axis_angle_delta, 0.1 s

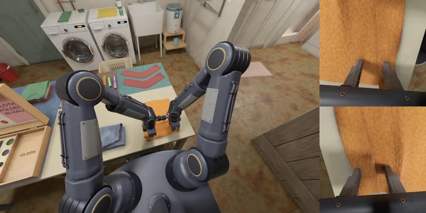R 332 -188 839, 0 0 -100, 100 0 0, 44. L 327 -45 839, -1 0 -100, -100 0 1, 37. Base. Head -16 56. Camera 41 -21 1556, 54 -16 -83, -28 -96 0

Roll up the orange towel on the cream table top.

right position: -0.1 0.0 -0.1; rotation: 0.16 -0.93 0.32 0.1; gripper: 4.2
left position: -0.2 0.0 -0.1; rotation: -0.20 -0.98 -0.02 0.3; gripper: 3.6
base: 0.0 0.0 0.0
